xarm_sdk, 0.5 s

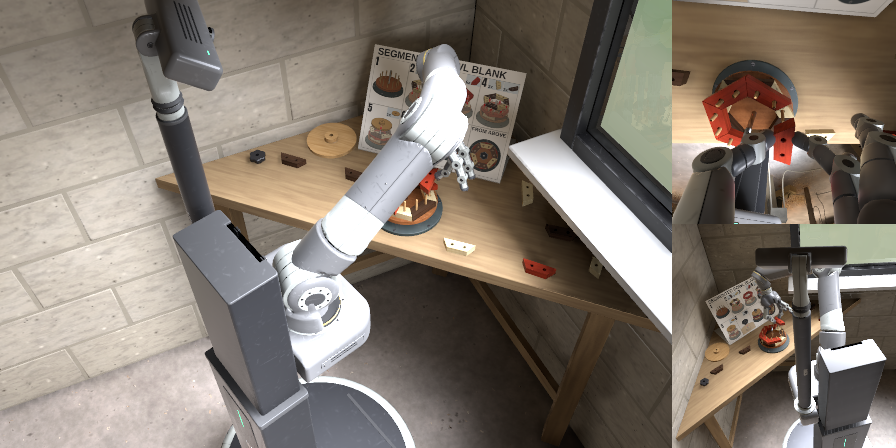R 544 150 143, -17 -16 -97, 49 -87 6, 20, tips 0 -23 175, 30 96 176, 0 20 177, -30 94 176. Base. Camera -348 -732 1355, 37 55 -75, 79 -61 -6
arm.set_servo_cartesian([543.9, 150.2, 142.6, 176.6, 13.1, 28.8])
arm.set_gripper_position(111)
arm.move_thumb(0.0, -23.3, 174.7)
arm.move_index(30.3, 95.8, 176.2)
arm.move_middle(0.0, 19.9, 177.0)
arm.move_ring(-30.3, 94.2, 176.3)
base.move(0.0, 0.0, 0.0)

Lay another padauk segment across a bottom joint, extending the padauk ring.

arm.set_servo_cartesian([545.0, 148.6, 122.1, 176.1, 13.0, 28.4])
arm.set_gripper_position(28)
arm.move_thumb(0.0, -7.4, 168.7)
arm.move_index(30.3, 89.6, 177.9)
arm.move_middle(0.0, -5.1, 166.0)
arm.move_ring(-30.3, 90.3, 177.8)
